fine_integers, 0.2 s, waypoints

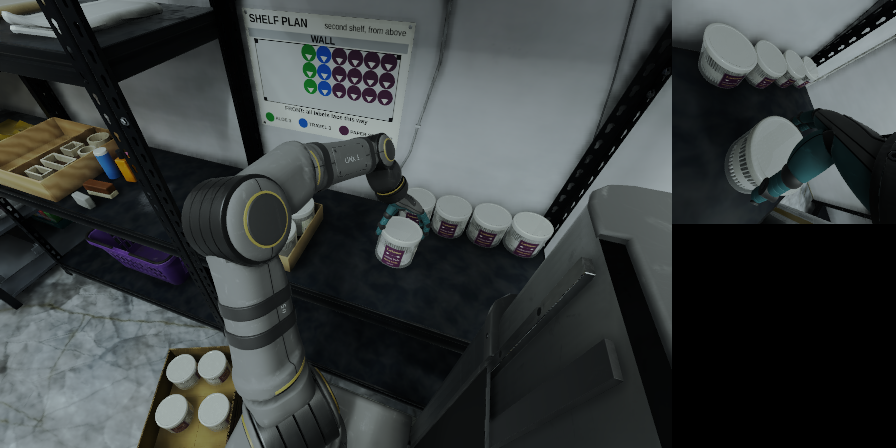R 3 -421 673, 8 17 -98, -89 -44 -15, 81, tips 12 -10 103, 18 92 102, 3 89 105. Base. Head -69 45. Camera -32 82 1181, 25 -66 -71, -94 -35 0
258,-42085,67281,-25110,15501,354,8060,1196,-1033,10286,1810,9228,10156,323,8946,10537,0,0,0,-12115,7854

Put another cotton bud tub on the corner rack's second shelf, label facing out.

-8019,-45939,65960,-26466,14130,-85,7360,1059,120,10506,1738,8426,10409,389,7835,10633,0,2,0,-12100,7855
